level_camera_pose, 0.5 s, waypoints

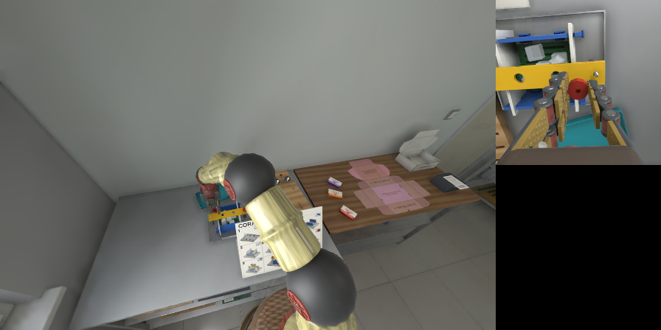R -176 824 502, 1 100 0, -98 1 -20, 25. Base. Camera 1833, 0 70 72, 100 0 0
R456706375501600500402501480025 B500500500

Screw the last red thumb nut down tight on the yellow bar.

R449710373500600500409500459016
